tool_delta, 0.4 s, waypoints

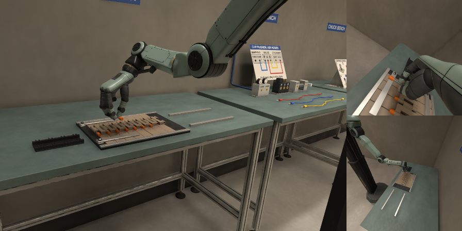R -198 306 953, 3 100 -8, -82 -2 -58, 2, tips 19 45 148, 31 65 150, 8 66 150, -13 52 67. Camera 403, 2 30 95, 100 -7 0

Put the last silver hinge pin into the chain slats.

R521337521502508500498t501509497i499495498m499495498r500500500
